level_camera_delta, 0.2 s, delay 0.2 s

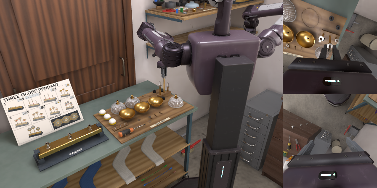R 689 569 1491, 4 100 -6, -92 6 38, 110. L 138 744 1590, 0 100 -1, 66 0 75, 18. Base. Camera 933, -2 49 87, 100 4 0

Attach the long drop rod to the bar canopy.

R501500500500500500500 L501507499500500500500 B500500500
